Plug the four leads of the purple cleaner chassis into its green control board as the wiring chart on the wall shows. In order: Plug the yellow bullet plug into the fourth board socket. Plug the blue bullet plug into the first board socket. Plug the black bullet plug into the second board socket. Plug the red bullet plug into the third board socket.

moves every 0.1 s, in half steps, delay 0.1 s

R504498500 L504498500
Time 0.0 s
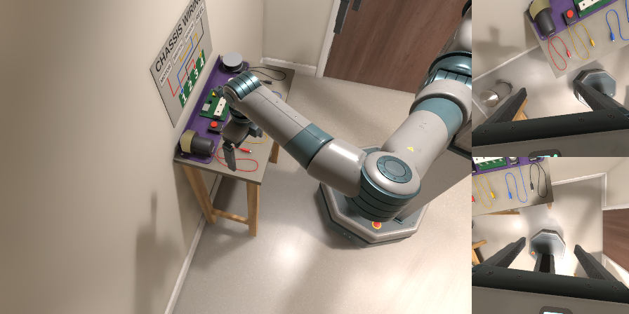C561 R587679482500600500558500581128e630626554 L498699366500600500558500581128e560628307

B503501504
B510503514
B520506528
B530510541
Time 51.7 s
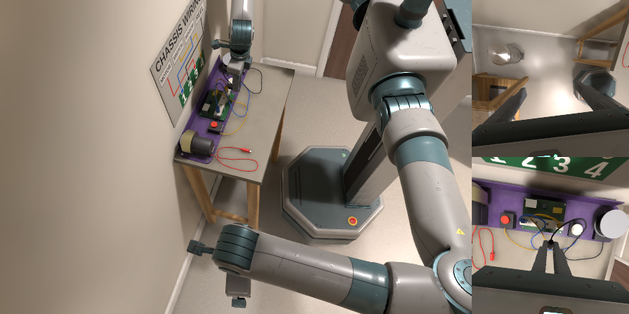C561 R487732456483598505531500595014e510624524 L495699281500600500505500600128e579628264

R449500472515500546500e472490410
R457504478514500544500e473500412
R464508484512500544500
R472512489512500544500
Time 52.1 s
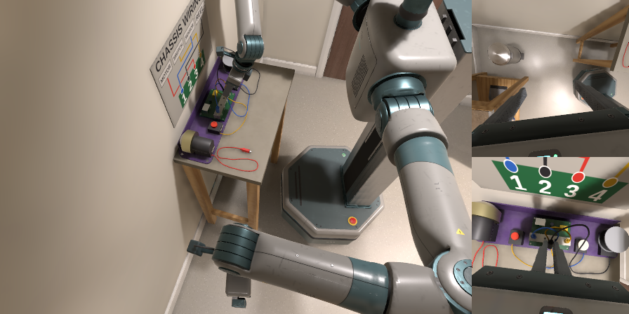C561 R478733451458590514531500595014e505623509 L495699281500600500505500600128e579628264

R480516493514498544500
R488518496513500540500
R495520498512500536500
R497516499508500527500
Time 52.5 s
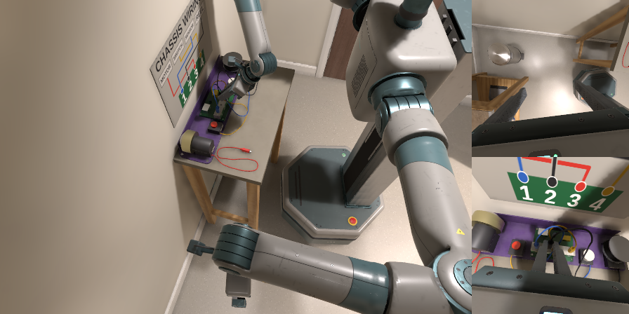C561 R474736449437575520531500595014e501630496 L495699281500600500505500600128e579628264

R500512500505500519500
R501510502
R503508503e494528500
R503506503501500502500
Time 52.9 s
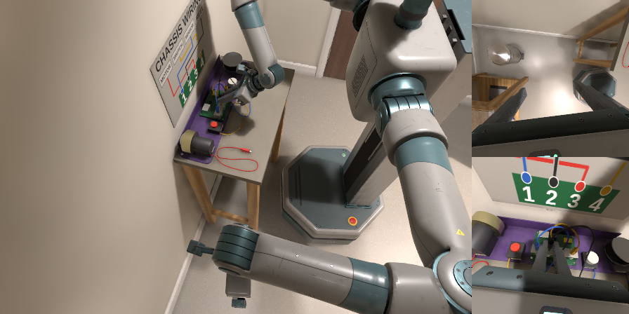C561 R473738449429567523531500595014e499635491 L495699281500600500505500600128e579628264

hold
hold
hold
hold
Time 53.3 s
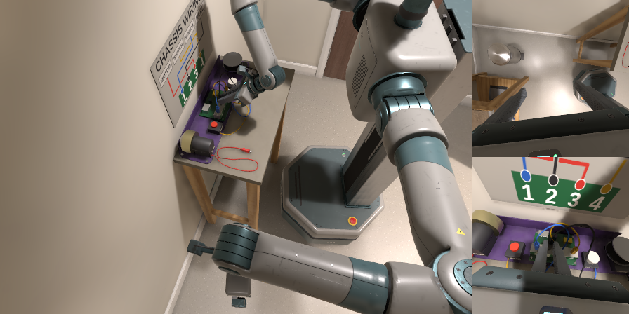C561 R474739449429567523531500595014e499636492 L495699281500600500505500600128e579628264

R501502502
R501508502500498500500
R501512502
R503514501
R503512501
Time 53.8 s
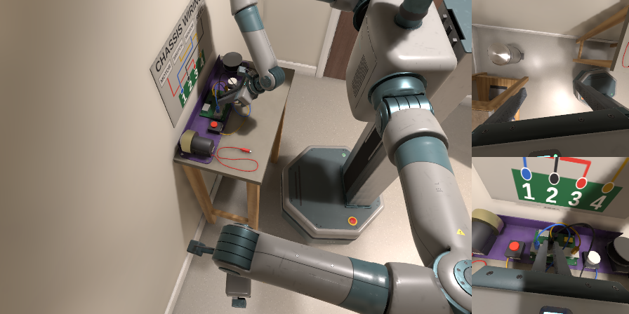C561 R473741449429567522530500595014e498638492 L495699281500600500505500600128e579628264

R503512501
R503512501501500497500
R503514503
R503518503
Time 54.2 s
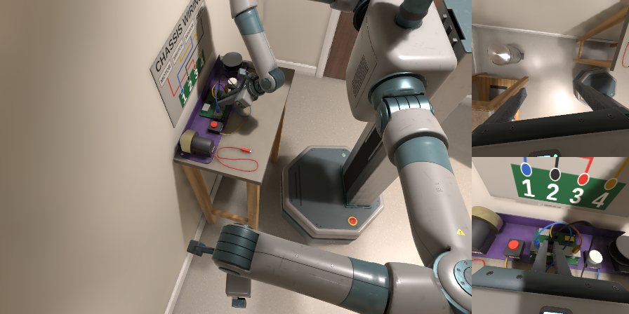C561 R473742449429567523530500595014e498640491 L495699281500600500505500600128e579628264

R503520503499500498500
R503522503
R503526503
R503524503
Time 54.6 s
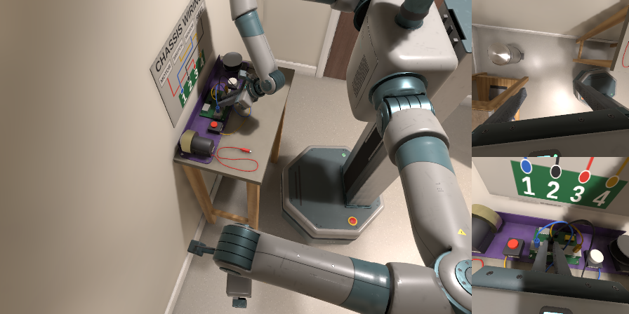C561 R473744449428566523530500595014e498641491 L495699281500600500505500600128e578627264

R501500502499500498500
hold
hold
hold
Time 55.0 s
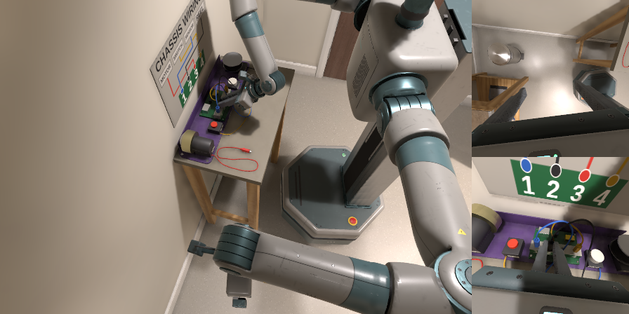C561 R473744449429566523530500595014e498641491 L495699281500600500505500600128e578628264

hold
hold
R503498503499500498500
R503496503
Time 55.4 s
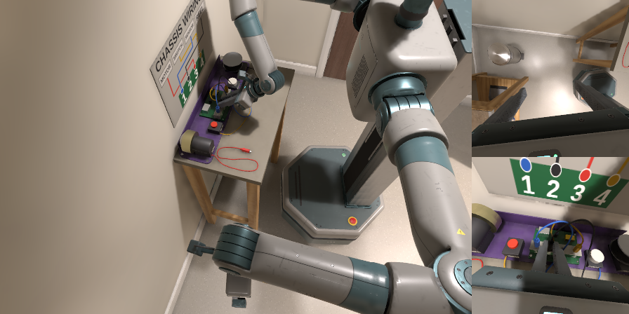C561 R473744449429566523530500595014e498641491 L495699281500600500505500600128e579628264

R503494503
hold
hold
R503498501
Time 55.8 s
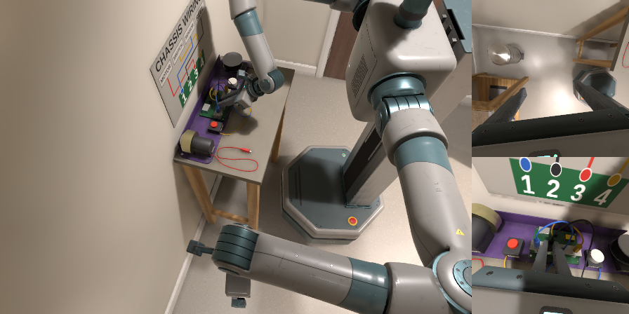C561 R473744449430568522530500595014e498640492 L495699281500600500505500600128e579628264

hold
hold
hold
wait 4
R503498501500500500510
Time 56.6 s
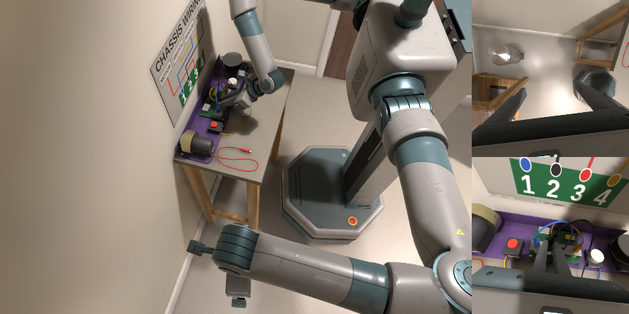C561 R473744449430567523530500595014e498641492 L495699281500600500505500600128e579628264

hold
hold
hold
R504496500
R516484496498500494500
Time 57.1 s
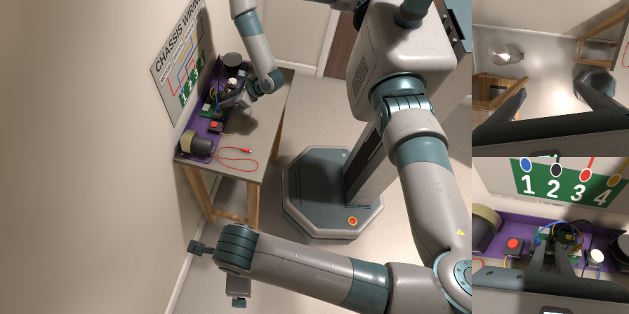C561 R473744449430567523530499595024e498641491 L495699281500600500505500600128e579628264

R530472489495500487500
R538466477491500476500
R543466467489500466520
R543468456487500460500
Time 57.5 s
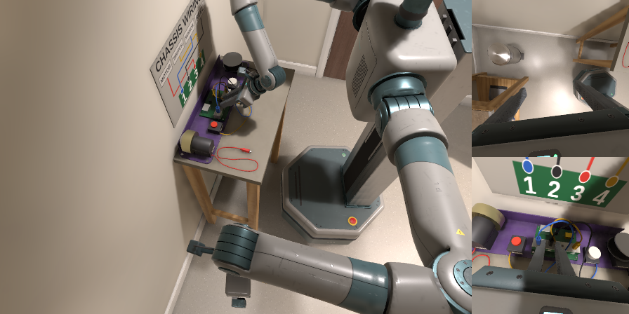C561 R478740446436574521530500595024e499634495 L495699281500600500505500600128e579628264

R542470448486500458500
R542476441486500456500
R540480436486500456500
R536484431486500456500
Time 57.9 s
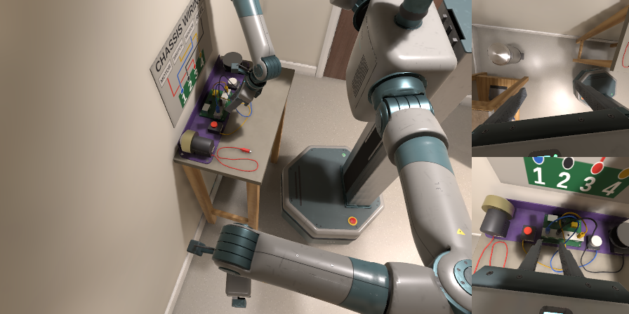C561 R485735437457589514530499595044e501629498 L495699281500600500505500600128e579628264

R533488428484500457500
R532494426484500457500e493522492
R531498429486500456500
R528504427486500456500
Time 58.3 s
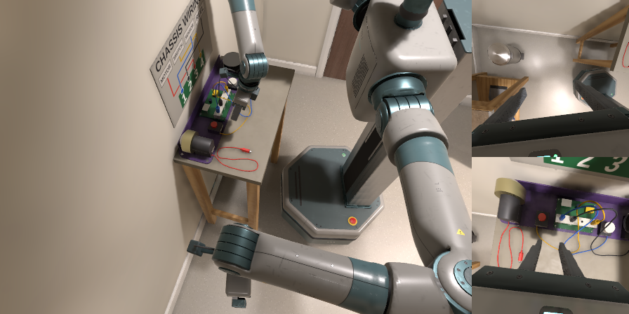C561 R490734424481598506530500595044e500631497 L495699281500600500505500600128e579628264

R525508431486500456500
R523512431484500457500
R521516437484500459500
R519522442484500459500
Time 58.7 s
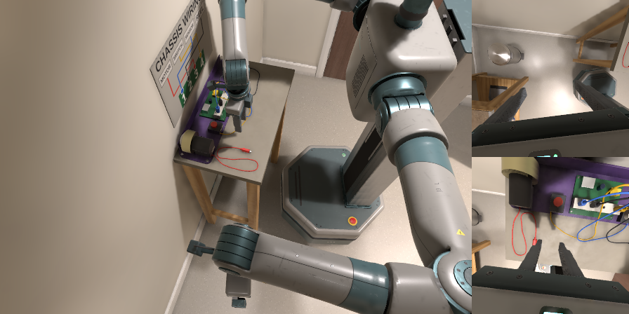C561 R494735412508600498530499595044e498642493 L495699281500600500505500600128e579628264

R517528449486500458500
R515534456486500456500
R514538465486500458500
R510538475486500463500
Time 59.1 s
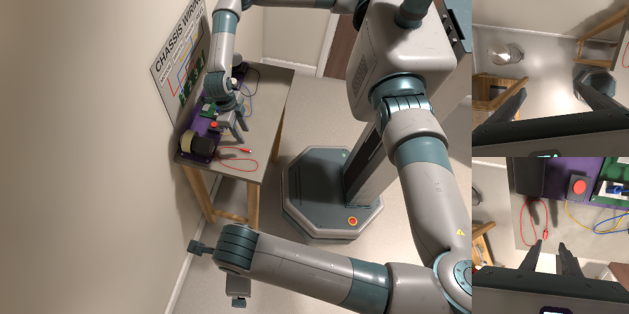C561 R497740403533594490530499595044e496658489 L495699281500600500505500600128e579628264

R507534485488500468500
R505526492492502478500
R506520498494502485500
R504510500497500493500
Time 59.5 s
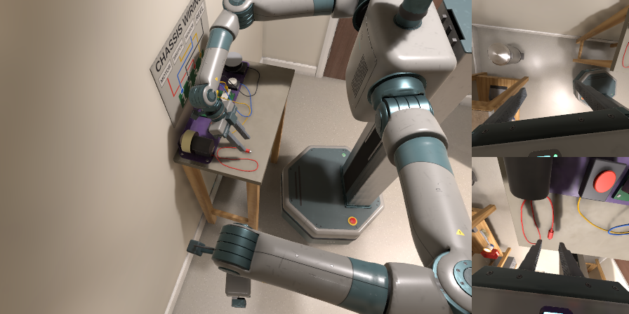C561 R498746400550585485530500595044e496669487 L495699281500600500505500600128e579628264

R503504501499500496500
hold
hold
hold
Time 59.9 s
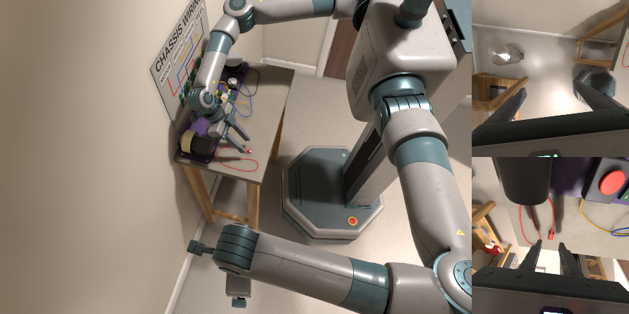C561 R498747400552584484530500595044e496671487 L495699281500600500505500600128e579628264

R501514502496502489477
R501530502492504479500
R501540502492504478500
R501534502494504483500
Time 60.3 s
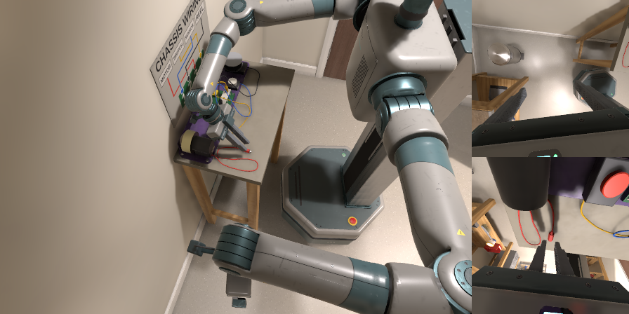C561 R498751400558579481532500595021e497677486 L495699281500600500505500600128e579628264

R503526501e505528485
R503516501e501510487
R504510500
hold
